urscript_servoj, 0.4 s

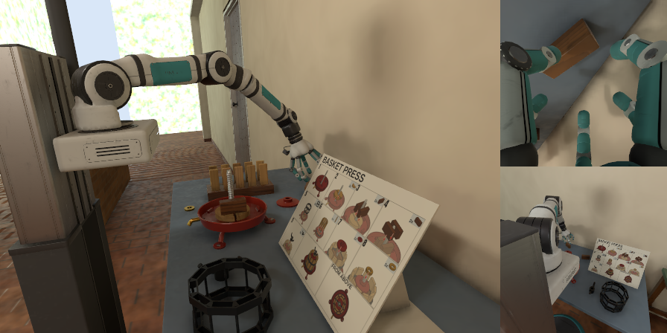R joints -31 77 49 -28 45 79, 751 316 93, 34 -19 -92, 80 -45 39, 85, tips 0 -53 147, 56 -18 146, 29 39 146, -29 40 147, -56 -18 146. Torso joints 785. Base. Camera 257 -853 470, 19 95 -26, 97 -21 -7
servoj([-0.5393, 1.3496, 0.8482, -0.4903, 0.7923, 1.3707])
rq_move(118)
set_thumb([0.000, -0.053, 0.147])
set_index([0.056, -0.018, 0.146])
set_middle([0.029, 0.039, 0.146])
set_ring([-0.029, 0.040, 0.147])
set_little([-0.056, -0.018, 0.146])
set_torso([0.785])
set_base([0.000, 0.000, 0.0000])

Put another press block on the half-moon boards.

servoj([-0.5387, 1.4454, 0.7694, -0.4976, 0.7752, 1.3729])
set_middle([0.029, 0.039, 0.147])
set_little([-0.056, -0.019, 0.146])
set_base([0.000, 0.000, -0.0001])
